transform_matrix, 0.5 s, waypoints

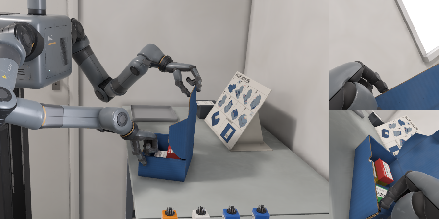R 501 -125 63, 25 7 -97, 48 86 18, 0, tips 15 32 123, 24 50 124, 6 45 63, -13 42 57. L 628 36 284, 48 -26 -84, -86 1 -50, 14, tips 17 -25 124, 25 -67 125, 6 -44 75, -13 -40 67. Base. Camera 758 -1373 600, -16 95 -27, 98 18 5
right matrix: -0.842 0.477 0.251 0.501 0.507 0.860 0.067 -0.125 -0.184 0.183 -0.966 0.063; gripper: 0.000; thumb: 0.015 0.032 0.123; index: 0.024 0.050 0.124; middle: 0.006 0.045 0.063; ring: -0.013 0.042 0.057
left matrix: -0.145 -0.864 0.482 0.628 -0.965 0.015 -0.263 0.036 0.220 -0.503 -0.836 0.284; gripper: 0.014; thumb: 0.017 -0.025 0.124; index: 0.025 -0.067 0.125; middle: 0.006 -0.044 0.075; ring: -0.013 -0.040 0.067
base: 0.000 0.000 0.000

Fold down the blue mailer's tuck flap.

right matrix: -0.843 0.478 0.246 0.501 0.507 0.860 0.066 -0.125 -0.180 0.180 -0.967 0.054; thumb: 0.019 0.050 0.116; index: 0.023 0.033 0.115; ring: -0.013 0.041 0.057
left matrix: -0.144 -0.865 0.481 0.628 -0.965 0.015 -0.263 0.036 0.220 -0.502 -0.836 0.285; gripper: 0.005; thumb: 0.017 -0.031 0.124; index: 0.025 -0.062 0.125
